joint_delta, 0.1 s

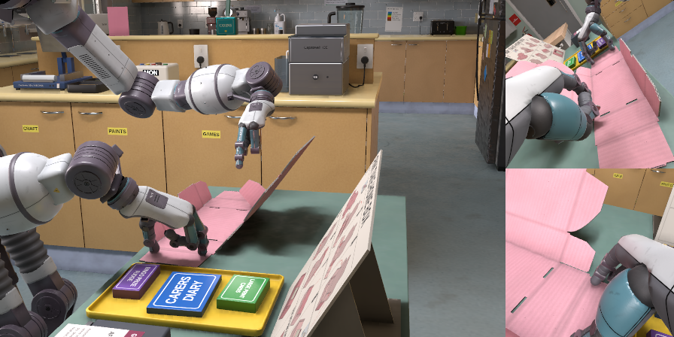R joints 1 15 8 119 36 -68 10, 514 -233 803, 2 42 -91, 100 -3 0, 54, tips 23 6 153, 22 107 155, 8 54 93. L joints 38 37 -26 95 87 -80 -67, 610 176 877, 3 -20 -98, 2 98 -20, 0, tips 44 -96 117, 40 -136 149, 8 -50 81. Torso joints 540. Base. Camera 820 -1329 1269, -13 96 -26, 99 13 -2

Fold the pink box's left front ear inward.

R499494497484496520489484t495512500i498501500m500500500 L426540543544538523425500t500500500i500499500m500500500 T498 B500500500
